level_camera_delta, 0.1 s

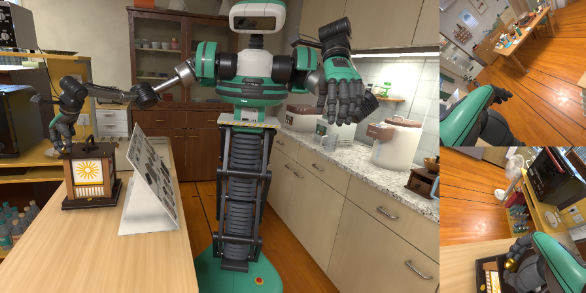R -508 304 793, 15 99 -5, -87 16 47, 20, tips 15 30 124, 24 64 125, 7 64 124, -10 43 56, -22 42 51. L 263 99 587, 0 100 0, 10 0 99, 96, tips 15 12 123, 21 -106 124, 4 -106 125, -13 -107 122, -28 -104 102. Base. Camera 1367, 2 32 95, 100 -6 0

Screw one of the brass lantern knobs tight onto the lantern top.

R503503500502506499485t502510497i500497499m500495499r500499500l500500500 L499500500 B500500500
